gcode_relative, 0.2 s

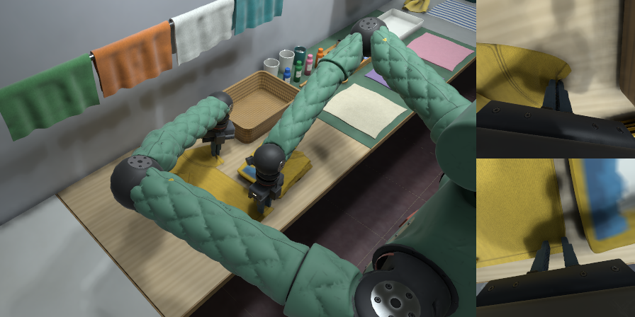R 545 -8 17, 0 1 -100, 4 -100 -1, 24. L 830 -66 14, 4 7 -100, -47 -88 -9, 4. Base. Camera 63 620 1027, 48 -51 -71, -71 -70 2

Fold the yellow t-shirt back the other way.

T1 G91 G1 X0.0 Y0.4 Z-2.0 A0.0 B0.0 C0.0 S21.0
T2 G91 G1 X0.0 Y0.0 Z0.0 A0.0 B0.0 C0.0 S0.0
